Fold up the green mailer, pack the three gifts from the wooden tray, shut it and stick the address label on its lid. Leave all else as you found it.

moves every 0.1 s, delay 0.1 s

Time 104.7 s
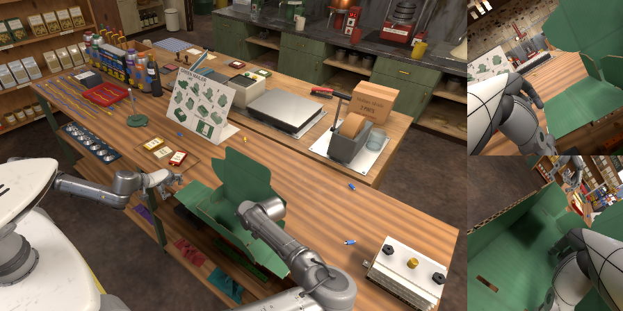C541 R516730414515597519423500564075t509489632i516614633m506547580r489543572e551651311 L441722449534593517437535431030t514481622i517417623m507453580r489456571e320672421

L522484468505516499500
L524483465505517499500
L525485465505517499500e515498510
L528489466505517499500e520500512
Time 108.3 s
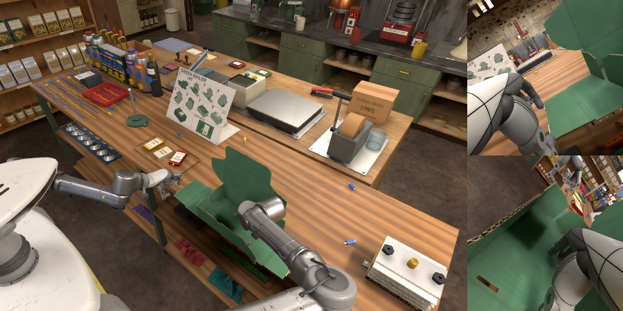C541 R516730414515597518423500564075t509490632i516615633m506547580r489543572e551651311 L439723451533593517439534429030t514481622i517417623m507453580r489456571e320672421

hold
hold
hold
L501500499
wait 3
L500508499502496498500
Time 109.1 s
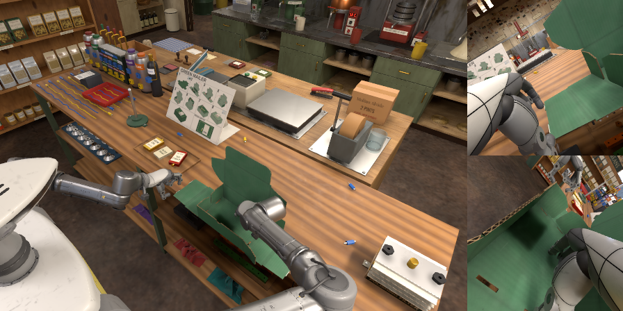C541 R516730414515597518423500564075t509490632i516615633m506547580r489543572e551651311 L439723451532593517439534429030t514481622i517417623m507453580r489456571e320672421

L499517498504491496500
L499525498505487494500
L502527501506486493500
L510520511504490495500e517533485
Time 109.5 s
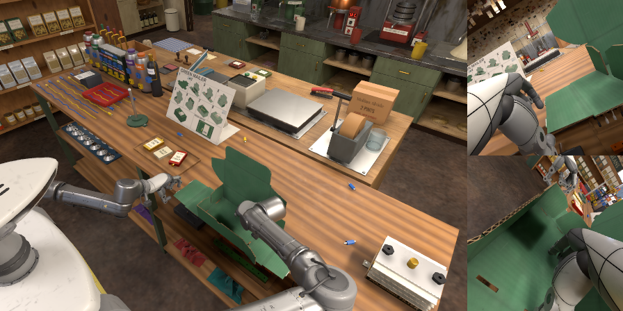C541 R516730414515597518423500564075t509490632i516615633m506547580r489543572e551651311 L439729451535590524449540424030t514481622i517417623m507453580r489456571e321683414

L518505519502496498500e521512504
L517481516500500498500e514494515
L511462506499501498500e505484518
L509452497498501498500e504480519
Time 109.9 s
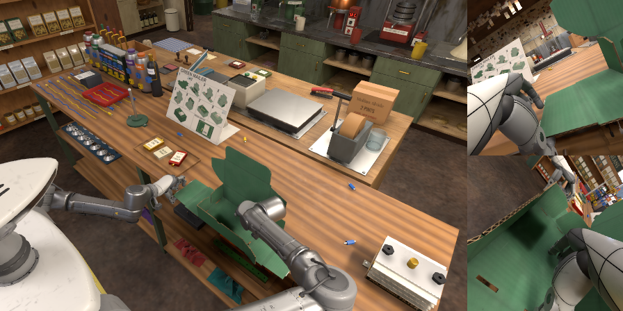C541 R516730414515597518423500564075t509489632i516615633m506547580r489543572e551651311 L445729457538587530458545422030t514481622i517417623m507453580r489456572e328688415

L512452492497500498500e509482519
L517454488497499499500e516486519
L522456485496500499500e523490519
L528463481497503498500e528496516
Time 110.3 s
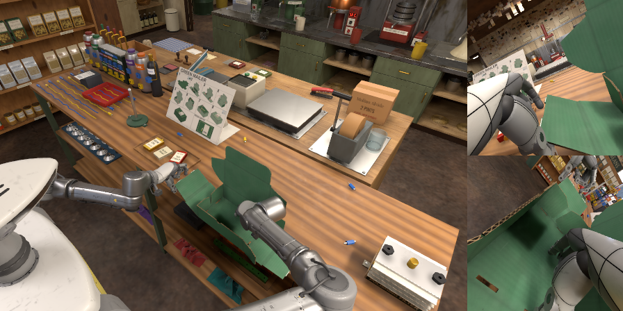C541 R516730414515597518423500564075t509489632i516615633m506547580r489543572e551651311 L450712454540587527459544420031t514482622i517417623m507453580r489456572e331683420

L532473477498506498500e529501513
L533491476502510497500t500499500e523509504
L532508477505514496500e514514496
Ri504502499 L528518480508516496500e507515492
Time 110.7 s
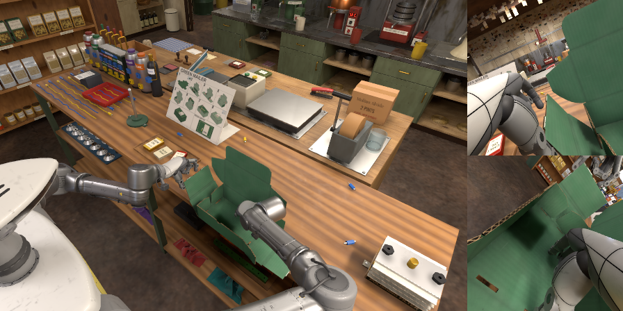C541 R516730414515597518423500564075t509490632i516615633m506547580r489543572e551651311 L464701444546586522452545425030t515481622i516417623m507453580r489456572e343685425

L523521483510517497500i500501500e504513492
L518521486511516499500e502510494
L514519490511516500500e501504497
L511514492509517501500t500501500
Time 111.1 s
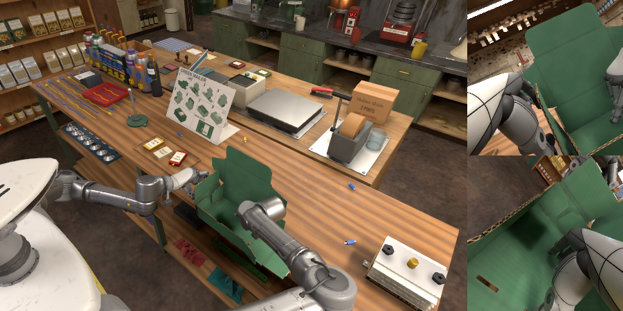C541 R516730414515597518423500564075t509490632i516615633m506547580r489543572e551651311 L473708438553582523440555442030t515481622i516417623m507453580r489456572e344689423

L508509494507518503500
L506506496504519505500
L506505496502518507500
L506504496501517509500
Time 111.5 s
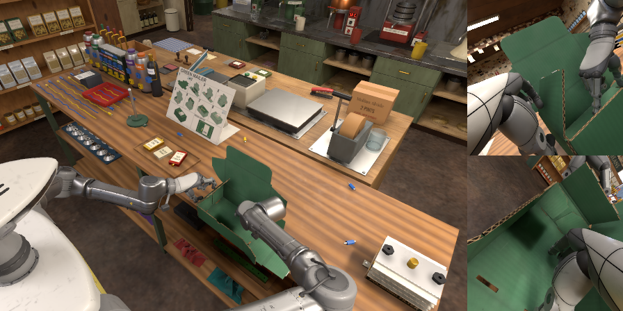C541 R516730414515597519423500564075t509489632i516614633m506547580r489543572e551651311 L477712436554582517424557468031t514481622i516416623m507453580r489456572e344680428

L506504496500516512500i500502501
L505504497499514514500i500502501
L504504498499513515500
L504504498499512515500i500502500
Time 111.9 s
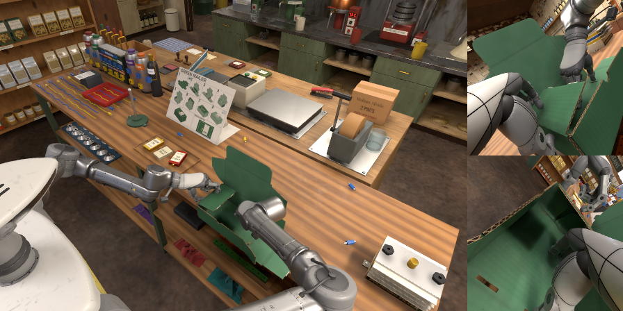C541 R516730414515597519423500564075t509489632i516614633m506547580r489543572e551651311 L479714433542590506411543486030t514481622i516417624m507453580r489456572e351660440

L503503499499510514500
L502501500500506509500
L501500501500502504500
hold
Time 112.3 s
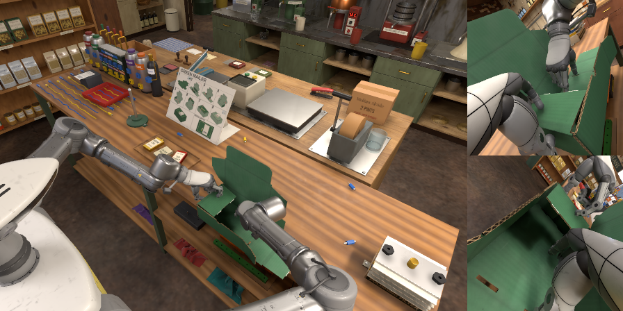C541 R516730414515597518423500564075t509489632i516615633m506547580r489543572e551651311 L479715433529596501404529497030t514482622i516418624m507453580r489456572e359646445

L500501500
R498511497
R493503495497500499500
R487493493496502498500 Li500500499
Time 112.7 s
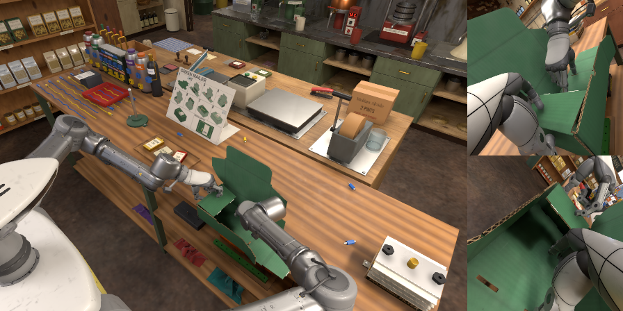C541 R516730414515597518423500564075t509490632i516615633m506547580r489543572e551651311 L479716433528596501404528497030t514482622i516418624m507453580r489456572e359645445

R481478492495503496500 Li500499500
R478464491495503494500t500498500i504504498 Lt500499500
R481455490t499496500i498501499
R485456491i496500500 Li500499501
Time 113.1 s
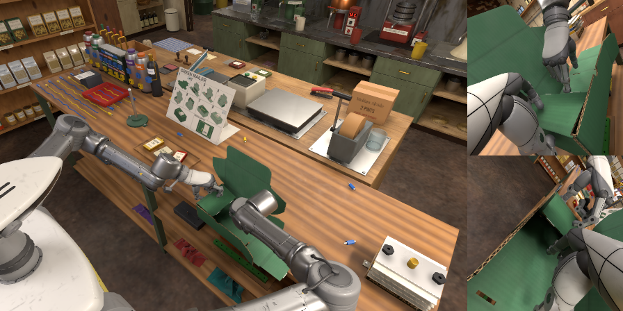C541 R509720411522597511426509567071t509492633i521613634m506547580r489543572e552644311 L479716433528596501404528497030t514482622i517418623m507453580r489456572e359645445

R484468496500499501500
R480484502501498502500e497491511
R481502506501497502500e495503512 L500500499
R484514505502498502500
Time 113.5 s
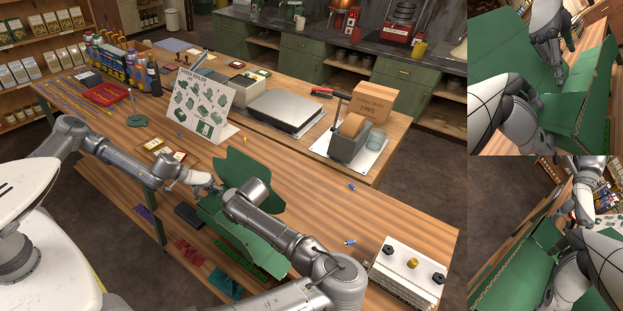C541 R502709410521597513425507566074t509490633i517612634m506547580r489543572e552640314 L479716433528596501404528497030t514481622i517417623m507453580r489456572e359645445

R490521501502499503500
R495521499 Li499500500
R497516499501500501500 L500498499499496496500
R496511500 L499496500498491492500
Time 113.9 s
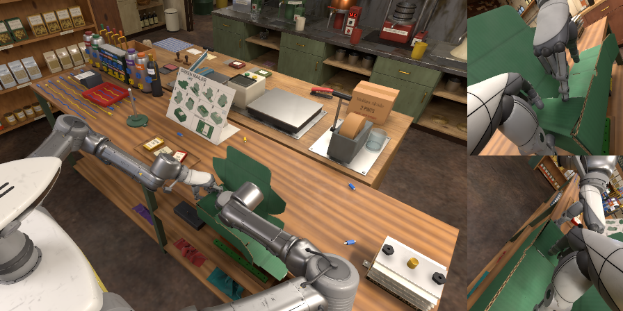C541 R498716411518597514424504565074t509490633i516613634m506547580r489543572e551646314 L479716433528596501404528497030t514481622i516417624m507453580r489456572e359645445

R494510501i501498501 L497496502498487490500
R493511502500500500500 L497496503498485490500e484541485
R493512502501500501500 L498497503498483492500
R494512503502500502500 L499497503497482494500
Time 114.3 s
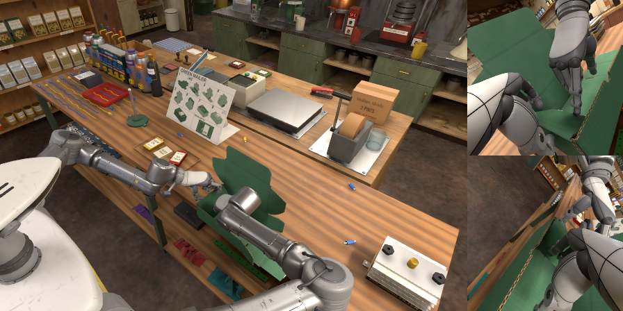C541 R496721412517597515424503565073t509490633i516611634m506547580r489543572e549652315 L479714435540591504411540478030t514481622i516417624m507453580r489456572e350663439

R495511503503500503500 L499498503497481496500
R495510503503500503500i501501500 L499499503497481497500
R496509502503500503500 L499499502498483499500
R497506502i501502499 L499499501498485499500
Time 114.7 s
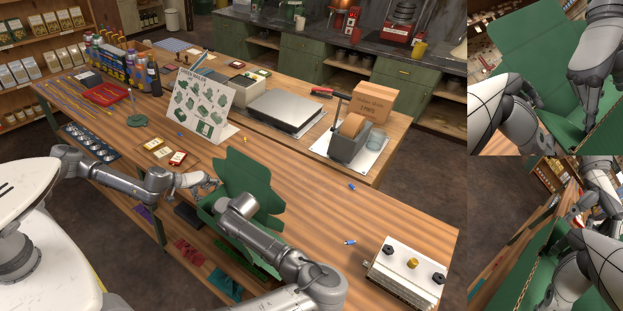C541 R494725414513597518424498565073t509490633i516611635m506547580r489543572e548656315 L479713437543590510421543456031t514482622i516417624m507453580r489456572e350671435

R498503500501500501500 L499500500499490500500
L500500499
Ri500505498
R500500499i500507498 L500499499
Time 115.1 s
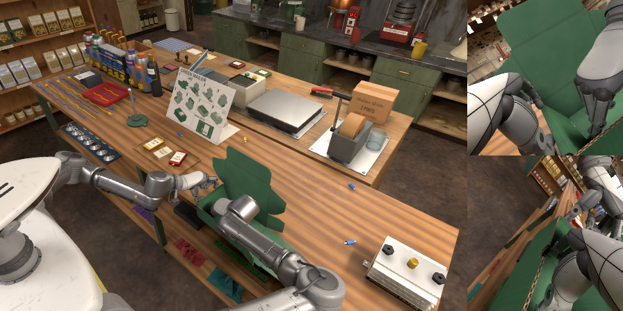C541 R493727415511597520424495565072t509490633i517608636m506547580r489543572e548658314 L478713438542590514428542445030t514481622i516417624m507453580r489456572e352675433

Ri500508497
Ri500508497
Lt500499500
Ri500507497
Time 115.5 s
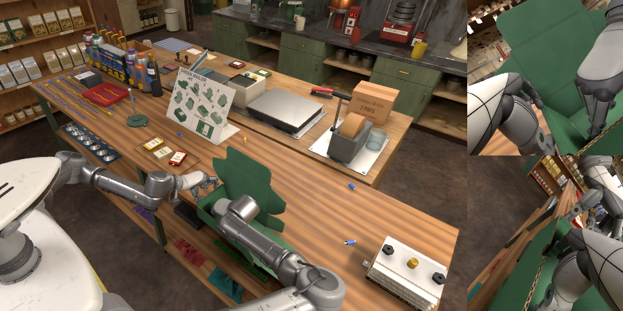C541 R493727415511597520424495565073t509490633i517610635m506547580r489543572e548658314 L478713438541590515428542445030t514481622i516417624m507453580r489456572e352675434

Ri500508497 L500499498
hold
hold
R495500502502500501500
R490502506503501503500i499506498 L500499498500501500500
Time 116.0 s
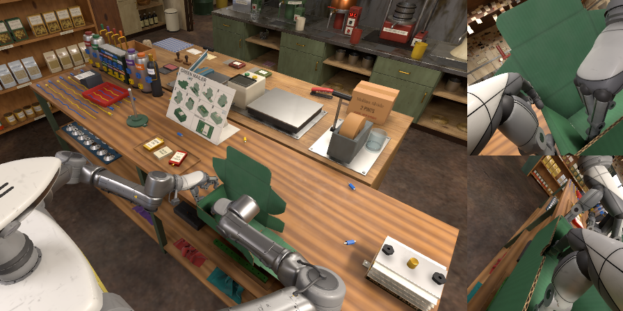C541 R493727415511597520424495565074t509490633i517613634m506547580r489543572e548658314 L478713437541590515428542445030t514481622i516417624m507453580r489456572e352675434

R488503507504501504500 L501499497
R488503508504501504500
R488504508503501503500i500513496 L503499496
R488503509502501502500i500518494 L504500495
